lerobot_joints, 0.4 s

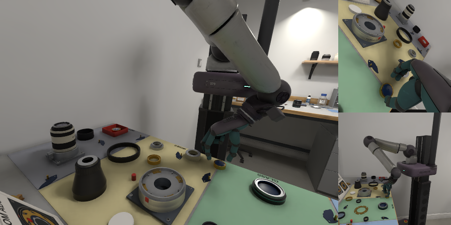R joints 18 79 46 134 80 -86 19, 276 18 37, 0 0 -100, 9 -100 0, 45, tips 15 17 124, 24 77 126, 7 77 126, -10 40 66, -21 39 59. Torso joints 781. Base. Camera 727 -28 281, -93 -26 -26, -28 96 6
{"j1.pos": 18.2, "j2.pos": 78.7, "j3.pos": 46.3, "j4.pos": 133.7, "j5.pos": 80.0, "j6.pos": -86.0, "j7.pos": 19.0, "grip.pos": 47, "thumb_x.pos": 15.3, "thumb_y.pos": 17.0, "thumb_z.pos": 124.5, "index_x.pos": 23.9, "index_y.pos": 76.8, "index_z.pos": 125.6, "middle_x.pos": 6.5, "middle_y.pos": 76.7, "middle_z.pos": 125.6, "ring_x.pos": -9.7, "ring_y.pos": 40.3, "ring_z.pos": 65.6, "little_x.pos": -21.1, "little_y.pos": 38.6, "little_z.pos": 59.1, "t1.pos": 780.9, "forward.pos": 0.0, "left.pos": 0.0, "turn_left.pos": 0.0}

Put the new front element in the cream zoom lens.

{"j1.pos": 16.4, "j2.pos": 80.8, "j3.pos": 45.3, "j4.pos": 132.1, "j5.pos": 79.2, "j6.pos": -85.9, "j7.pos": 20.0, "grip.pos": 52, "thumb_x.pos": 15.3, "thumb_y.pos": 14.0, "thumb_z.pos": 124.5, "index_x.pos": 23.9, "index_y.pos": 78.8, "index_z.pos": 125.6, "middle_x.pos": 6.5, "middle_y.pos": 79.7, "middle_z.pos": 125.6, "ring_x.pos": -9.7, "ring_y.pos": 40.4, "ring_z.pos": 65.5, "little_x.pos": -20.8, "little_y.pos": 38.8, "little_z.pos": 58.7, "t1.pos": 780.9, "forward.pos": 0.0, "left.pos": 0.0, "turn_left.pos": 0.0}
